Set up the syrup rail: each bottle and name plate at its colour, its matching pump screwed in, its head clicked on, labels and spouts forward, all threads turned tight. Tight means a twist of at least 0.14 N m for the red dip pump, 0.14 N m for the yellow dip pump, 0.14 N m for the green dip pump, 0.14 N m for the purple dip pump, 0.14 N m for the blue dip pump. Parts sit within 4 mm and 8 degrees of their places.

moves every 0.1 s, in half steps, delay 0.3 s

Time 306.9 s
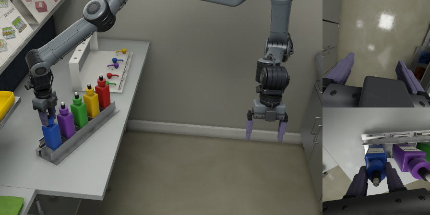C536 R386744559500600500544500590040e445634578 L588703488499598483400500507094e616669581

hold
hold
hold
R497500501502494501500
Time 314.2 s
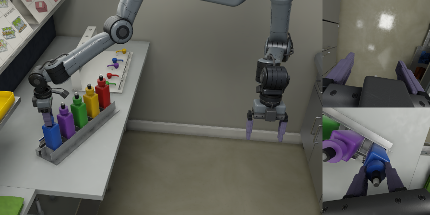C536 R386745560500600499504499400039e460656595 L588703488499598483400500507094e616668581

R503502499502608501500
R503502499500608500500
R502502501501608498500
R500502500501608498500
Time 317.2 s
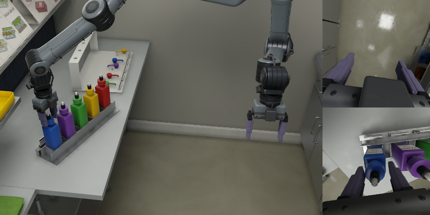C536 R386743560500600500543500590052e446633576 L588703489499599483400500507094e616668581

R515472586503444503500
R521492605505440504500
R522504609505436504500
R524516608506436502500
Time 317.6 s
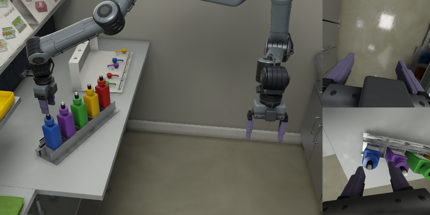C536 R387730566498600501511499599052e457634568 L588703488499598483400500507094e616669581

R526520608508436503500
R527524606508436503500
R528530605506436502500
R528534605508436503500
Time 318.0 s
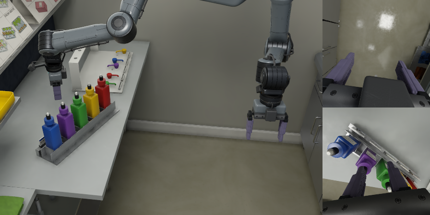C536 R392730589494600502465496594048e467645574 L588703488499599483400500507094e616669581

R528534603508438503500
R531536600508438501500
R531536601510438501500
R531536600510438501500
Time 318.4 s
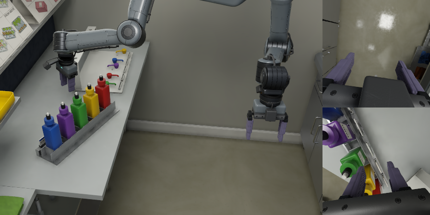C536 R398736612491599504425490565048e475657585 L588703488499599483400500507094e616669581

R531536600510438501500
R531536600510438501500
R533536600510438501500
R534536598510438501500
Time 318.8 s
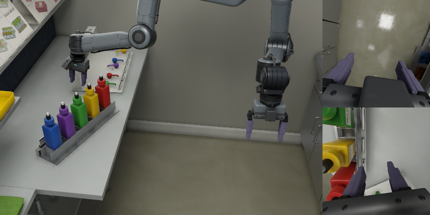C536 R405744634488599506403487523048e485665598 L588703488499599483400500507094e616669581

R535538596512438502500
R537540597512438502500
R537540595513438500500
R537540595515438501500
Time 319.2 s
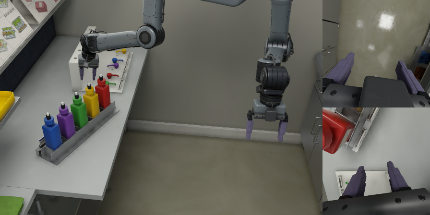C536 R412752656485599507404487474048e492669608 L588703488499599483400500507094e616669581

R537544591515440501500
R533550581515444501500
R528550567512450502500
R519542543508462501500
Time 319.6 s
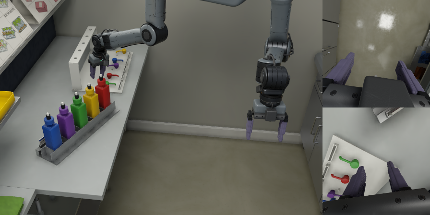C536 R420761678481598509427492432048e495670621 L588703488499599483400500507094e616669581

R510530520506478502500
R502516505504490501500
hold
hold
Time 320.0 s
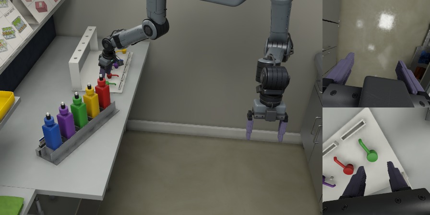C536 R426771692477597510458499409048e496670636 L588703489499599483400500507094e616669581

R499518504500502500500
R498538506500504500500
R498542506
R500538500
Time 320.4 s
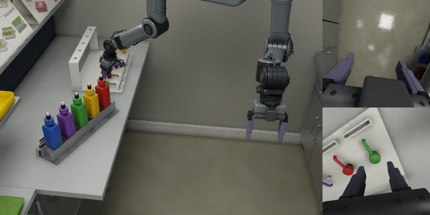C536 R427773693476597510462500408048e496670638 L588703488499599483400500507094e616669581

R501530498
R500520500
hold
hold
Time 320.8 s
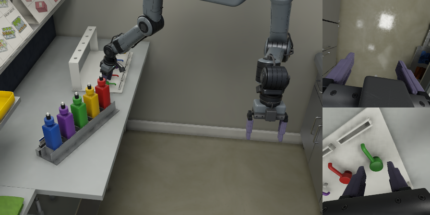C536 R426782694476597511460500408048e490669643 L588703488499599483400500507094e616669581

R503500499500500500460
R501500498499500502460
R500500500499500502460
hold
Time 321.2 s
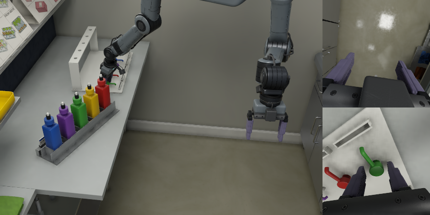C536 R426784694477597511460500408048e488669644 L588703488499599483400500507094e616669581

R500500500501502498460
R500500500501502498470
R500500500500500500500
hold
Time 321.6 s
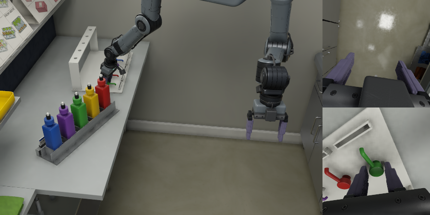C536 R427784694476596510460500408030e488669644 L588703488499599483400500507094e616669581

hold
hold
hold
R500484500501494498500
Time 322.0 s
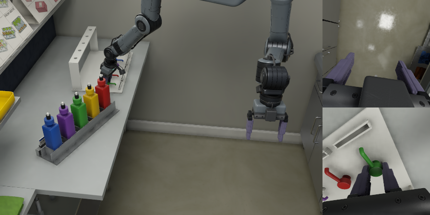C536 R427784694476597511460500408029e488669644 L588703488499599483400500507094e616669581

R499466496501484496500
R495452477503464491500
R490444456505444487500
R483442433505434485500
R480444417505434487500
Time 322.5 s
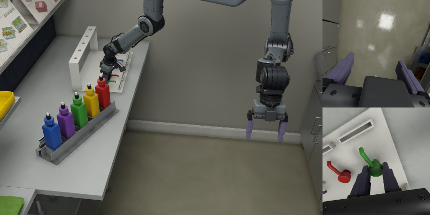C536 R427779693478597509468502405029e491669643 L588703488499599483400500507094e616669581

R477444407502434488500
R477444406500436487500
R477444407499436489500
R477444407499434489500e494502485
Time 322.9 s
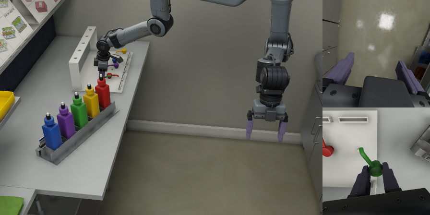C536 R423767677485599504517507402029e501669641 L588703488499599483400500507094e616669581

R477442407497432490500e482504477
R475442405494432492500e472506471
R476442409494432492500e462508462
R474444409494432492500e451506445
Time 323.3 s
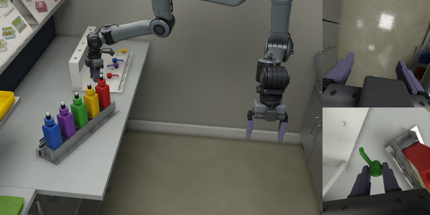C536 R418754657492600499562504422029e504669639 L588703488499599483400500507094e616668581

R475444407492432493500
R478446404491432495500
R481448402491434497500
R485450402489436496500
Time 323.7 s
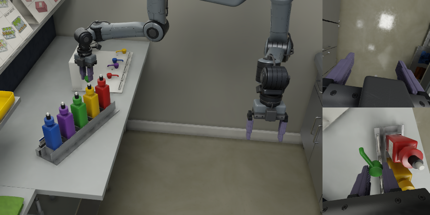C536 R413741637500600493593497463029e497671631 L588703488499598483400500507094e616669581

R491454397487434495500
R495460399486434497500e472476423
R498476413485434499500e486482449
R501492435485438501500e487488470
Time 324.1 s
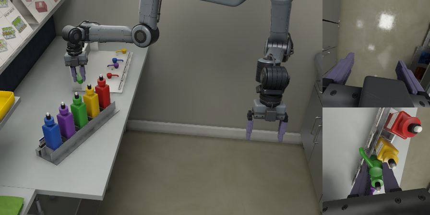C536 R409730615507599487599494512029e486669612 L588703488499598483400500507094e616669581

R501506460487452502500
R500510481491468501500
R499508496496486501500
hold
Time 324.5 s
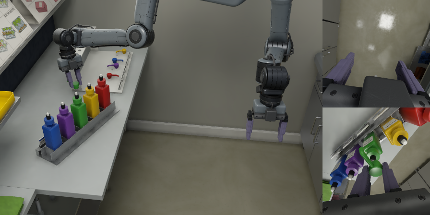C536 R409726598515597482582498557029e481665599 L588703488499598483400500507094e616668581

hold
R500500500500500500500
R502502501
R503510499500502500500
R503518497500506500500
R501520498
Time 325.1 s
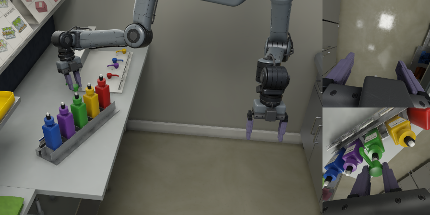C536 R409727597517597480576500565029e479664599 L588703488499599483400500507094e616668581

R501518498
R500518500
R502522501
R502526501
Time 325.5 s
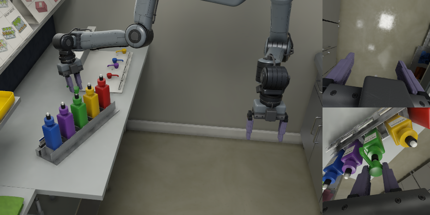C536 R409730597516597480577500563029e480665602 L588703488499599483400500507094e616668581

R504524501
hold
hold
R504510499
